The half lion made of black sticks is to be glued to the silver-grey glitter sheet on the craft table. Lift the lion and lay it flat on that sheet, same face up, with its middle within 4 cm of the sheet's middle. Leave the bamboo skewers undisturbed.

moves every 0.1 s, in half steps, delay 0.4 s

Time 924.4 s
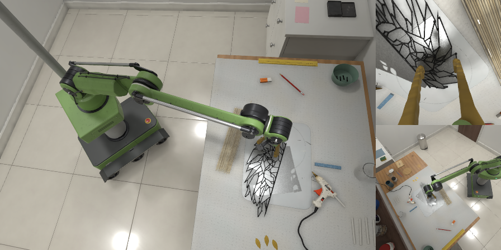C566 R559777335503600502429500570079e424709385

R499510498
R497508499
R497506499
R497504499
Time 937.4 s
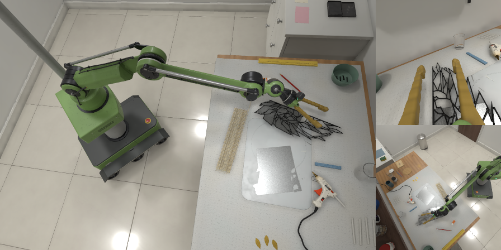C566 R622759364583529452450499413072e430705413

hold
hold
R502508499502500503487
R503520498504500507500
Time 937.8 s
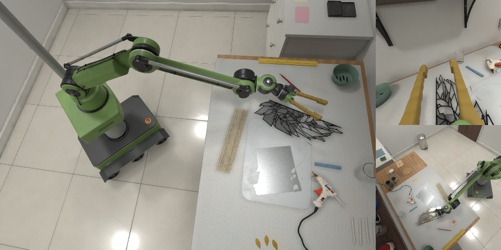C566 R617746367586511451450499413062e425693415

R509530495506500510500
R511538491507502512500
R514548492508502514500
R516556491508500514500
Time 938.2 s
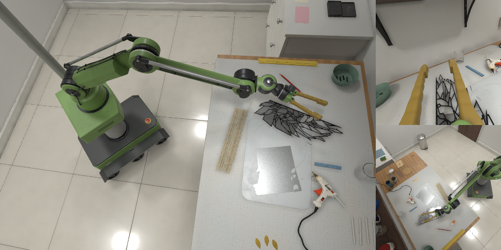C566 R617747367586513451450499413054e425694415

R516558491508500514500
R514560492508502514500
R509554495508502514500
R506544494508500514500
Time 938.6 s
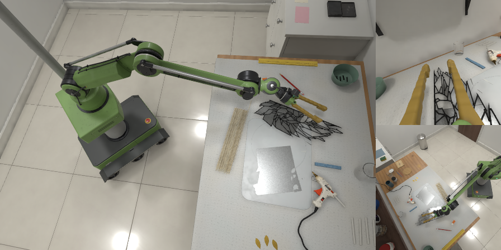C566 R620757366584524451449499414049e428699414

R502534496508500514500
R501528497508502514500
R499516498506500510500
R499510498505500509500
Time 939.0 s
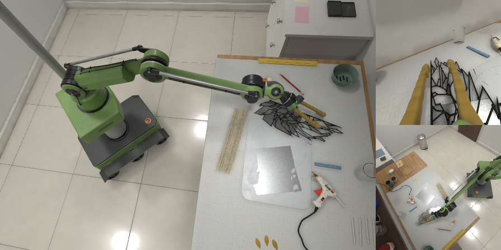C566 R623770364580535452449499414049e432710413

hold
hold
hold
R497498499
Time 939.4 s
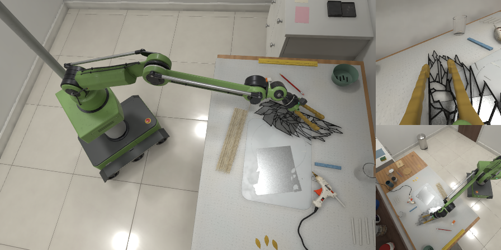C566 R624776364576545453448499414049e434715412

R497502499
R499506498
R499508498
R499506498
R499504498
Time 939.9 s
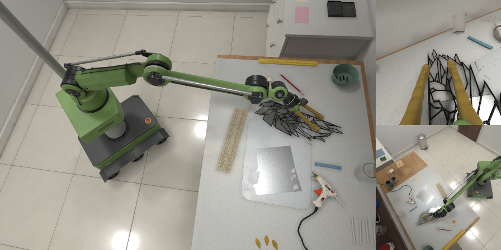C566 R623776364576546454448499414049e434716412

R499504498
R499504498
R499504498
R497498499
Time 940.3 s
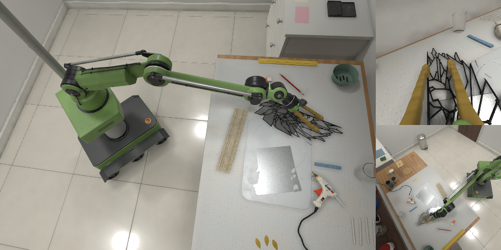C566 R623778364576546454448499414049e434717412

hold
hold
hold
hold
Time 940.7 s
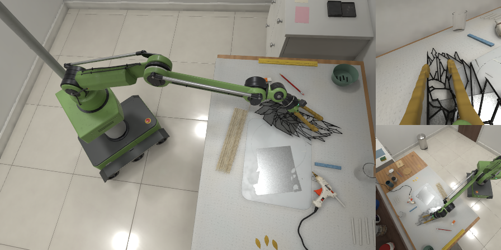C566 R623779364576546454448499414049e434718412

hold
R502492499
R501484497
R503482489
R505486481
R508494474
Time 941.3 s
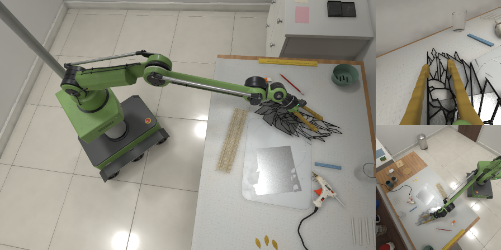C566 R623779364576546454448499414049e434717412

R508496474
R506502483
R502502492
hold
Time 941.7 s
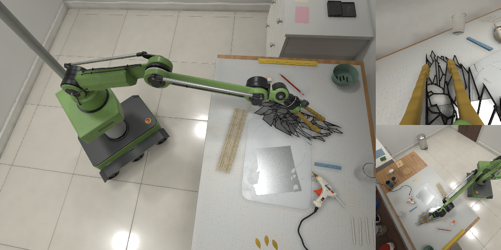C566 R625776361575546454448499414049e435719411

hold
R499498498
R499498498
hold
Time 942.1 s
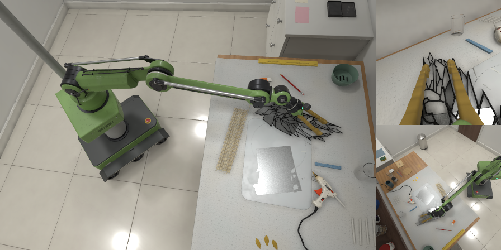C566 R626777358576546454448499414049e436724409

R499502498
R499508498
R499508498
R497506499
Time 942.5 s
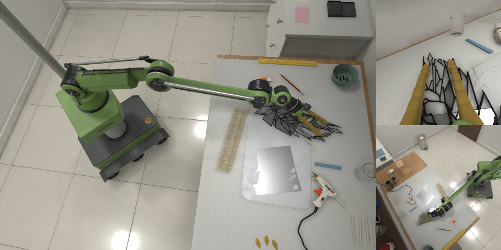C566 R626777358576546454448499414049e436724409

R499506498
R499502498
R499504498
R497504499
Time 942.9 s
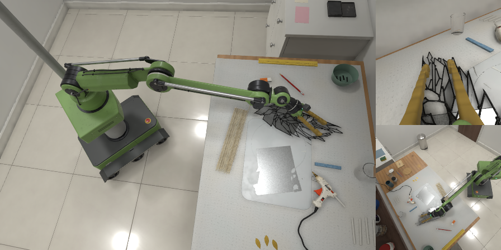C566 R626779358576546454448499414049e436725409

R497504499
R497498499
hold
hold
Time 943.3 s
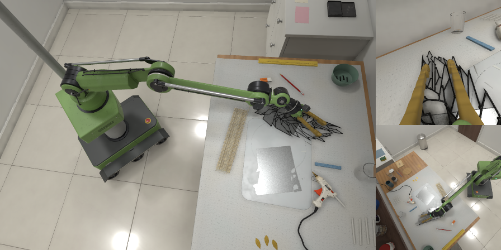C566 R626780357576546454448499414049e436726409

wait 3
R497498499500500500497
R496496500
R496496500500502500500
R495498496
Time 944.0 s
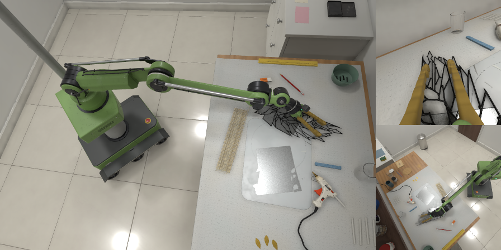C566 R626780358576546454448499414049e436725409

R493498492500504500500
R492496486500508500500
R492498486500510500500
R488498484500510500500
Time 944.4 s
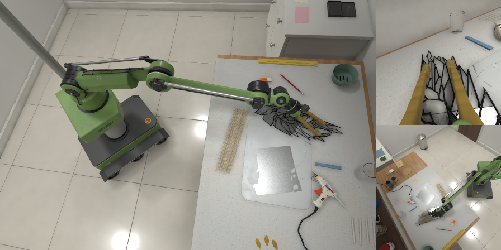C566 R625780358575546453447499415046e436724409

R489498485500510500500
R492498486500508500500
R492498491500506500500
R493498492500504500500
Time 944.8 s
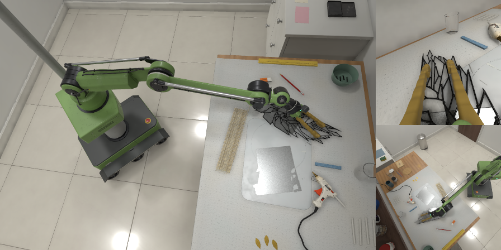C566 R624779355572546449443499418046e436725410

hold
hold
hold
R499498498500500500495
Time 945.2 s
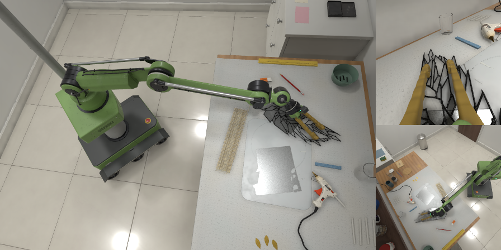C566 R622780353569546445438499421046e436726410

hold
hold
R497498499
hold
hold
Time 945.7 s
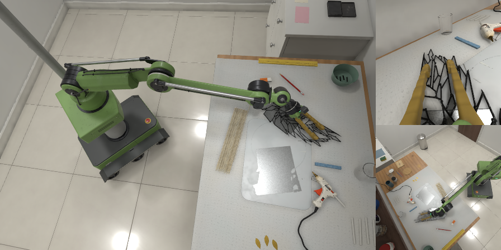C566 R622779353569546445438499421046e436726410

hold
hold
hold
R497498499500496500500
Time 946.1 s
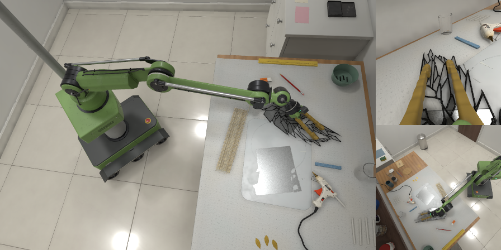C566 R622780353569546445438499422044e436726410

R496498500500492500500
R494498501500490500500
R494498501500492500500
R496498500500492500503
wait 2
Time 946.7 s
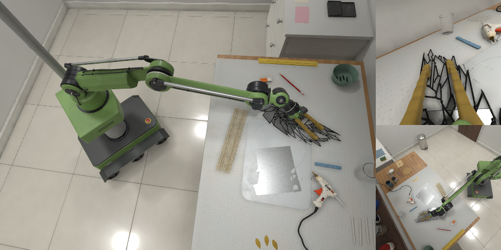C566 R622780353571546447441499419044e435723409

R499498498502504503500
R501498497504510507500
R499498498507512508500
R495498496506510506500
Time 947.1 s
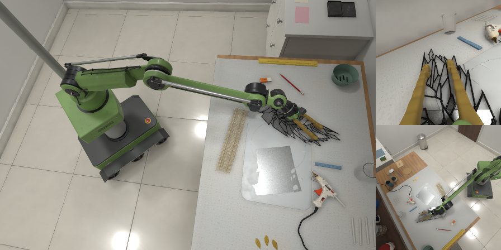C566 R621780353574546450445499417047e434719408

R494498497502506503500
hold
hold
hold
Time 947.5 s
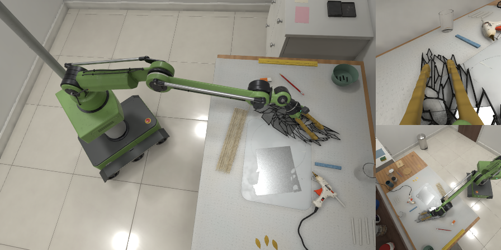C566 R621780353568551447439499421047e436725409

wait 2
R499498498499500498500
R499498498497502495500
hold
R499500498
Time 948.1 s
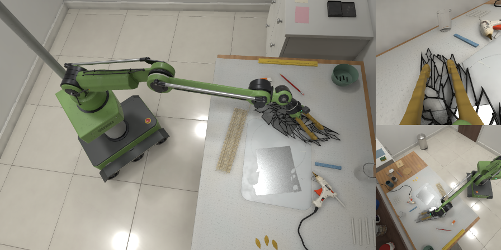C566 R621780353566552446438499422047e436727409

hold
R496498500
R497498499
hold
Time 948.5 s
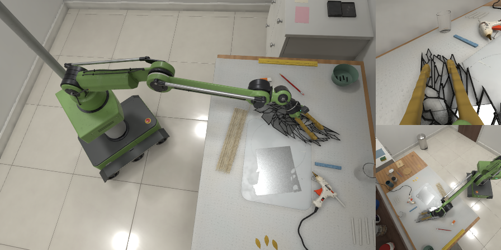C566 R621780352567550445437499422047e436726410

hold
hold
hold
R499498498500500500493
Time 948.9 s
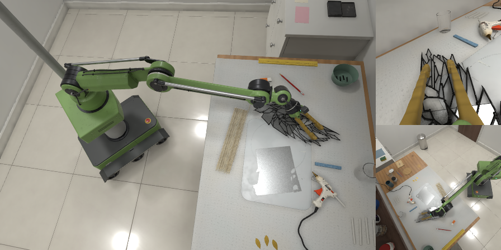C566 R621780353567550445437499422047e436725410

hold
hold
hold
hold
hold
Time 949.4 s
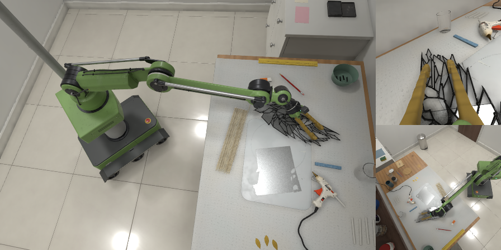C566 R621780353567550445437499422047e436726410

R499498498500500500490
R499498498500500500490
R497498499500500500490
hold
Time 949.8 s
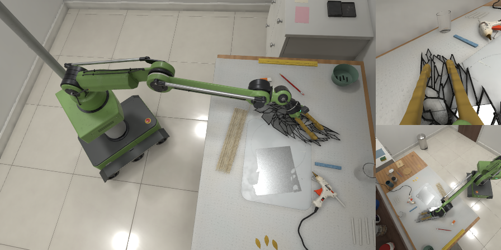C566 R621780353567550445437499422044e436726410

hold
hold
R497484499495500496500
R497468499492500491500
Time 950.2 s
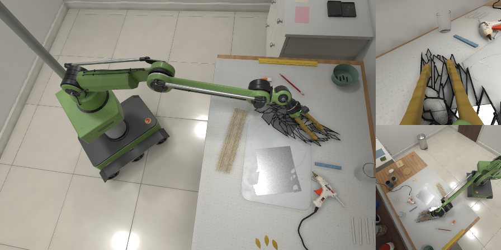C566 R621780353567550445437499422043e436726410

R494446501489500485500
R492428502486500480500
R486414508481500476500
R484410512479500475500
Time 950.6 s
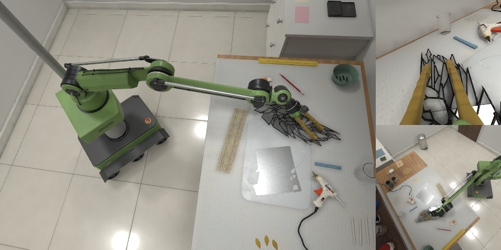C566 R621778353568547444437498422043e436724410

R477408516479500473500
R472414516479502473500
R472420519480502474500
R470426520481500476500
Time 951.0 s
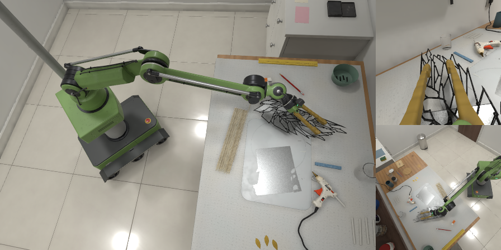C566 R619762354574529440437498422043e432711412

R466428522481500476500
R464430526481502476500
R461432528481502476500
R457436530481500476500
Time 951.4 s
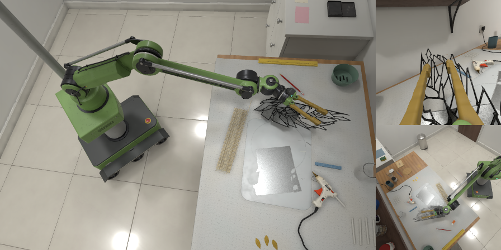C566 R613744359577505437437499422043e427698415

R452438533480500474500
R448438538479502473500
R448440538480502474500
R450444536481500476500
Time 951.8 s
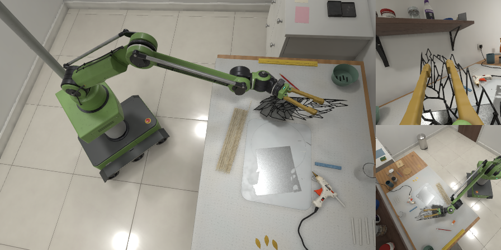C566 R605729365576483438437499423043e423689418

R452448533483500480500
R464456526487502482500
R479464512
R492472502498500497500
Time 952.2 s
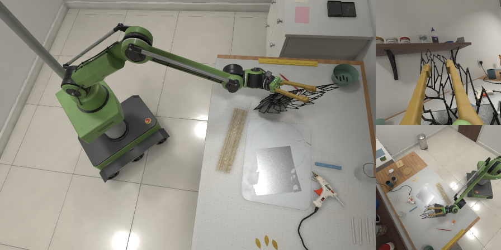C566 R595717374571461442437499423043e420683420

R497476499
R501486497
R499492498
hold
